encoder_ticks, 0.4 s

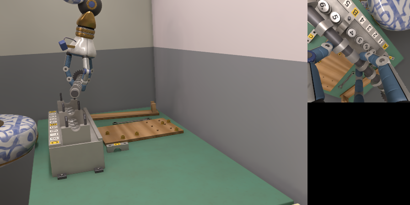R joints 4 8 7 116 2 71 -103, 370 22 200, -25 3 -97, -25 96 9, 54, tips 0 -59 146, 5 6 147, -32 20 147. Torso joints 457. Base. Camera 306 -1027 353, 29 93 -22, 95 -30 -4
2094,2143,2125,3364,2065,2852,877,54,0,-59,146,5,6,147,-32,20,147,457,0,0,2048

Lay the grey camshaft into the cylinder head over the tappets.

2144,2109,2095,3428,2030,2837,718,39,0,-35,144,-17,-9,128,-7,4,136,458,0,0,2048
